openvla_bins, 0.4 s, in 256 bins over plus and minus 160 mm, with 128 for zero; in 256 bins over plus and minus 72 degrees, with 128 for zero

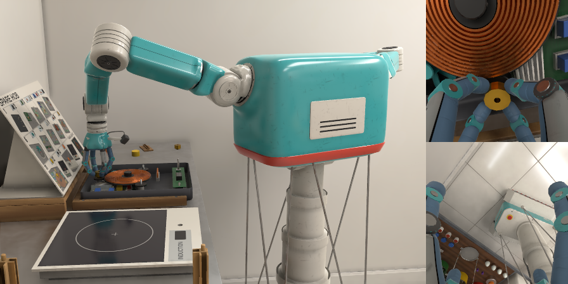R 394 -86 1899, 0 97 23, 7 23 -97, 126, tips 0 -73 123, 72 0 123, 0 72 123, -72 0 123. L -354 91 1453, -2 97 23, 60 19 -77, 25, tips 0 20 123, 20 0 123, 0 -18 123, -18 0 123. Base. Camera 1296, 0 -97 -24

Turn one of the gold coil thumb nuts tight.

128 128 128 128 128 128 255 128 128 128 128 128 128 128 128 128 128 128 128 128 128 128 127 85 118 75 128 132 128 132 128 128 128 122 128 122 128 128 128 128 128
